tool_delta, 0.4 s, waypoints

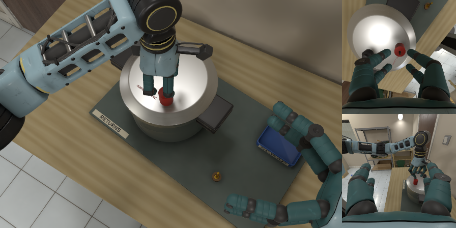R 92 371 98, -86 7 51, 51 4 86, 112, tips 19 -66 131, 19 66 131, -19 66 131, -19 -66 131. L -40 546 313, 0 100 0, -15 0 -99, 32, tips 19 24 131, 19 -24 131, -19 -24 131, -19 24 131. Base. Camera 807, -4 92 40, 100 5 0

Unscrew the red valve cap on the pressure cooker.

R500500500500500500500 L502501553500500501501t500501500i500500500m500500500r500500500 B500500500
